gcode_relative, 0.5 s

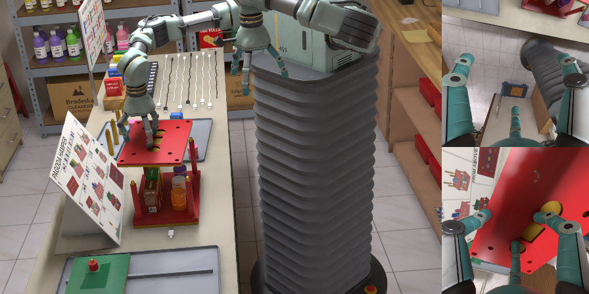R 586 -183 226, 0 0 -100, -71 71 0, 77, tips 0 -54 146, 37 22 146, -36 21 147. L 425 164 464, 0 0 -100, 0 -100 0, 142, tips 0 82 147, 71 -41 147, -71 -41 147. Base. Camera 1465 1316 1124, -54 -69 -49, -76 65 -8

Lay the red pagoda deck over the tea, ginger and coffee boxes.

T1 G91 G1 X0.8 Y12.8 Z-22.5 A0.2 B0.2 C2.1 S61.6
T2 G91 G1 X-0.6 Y-0.1 Z0.2
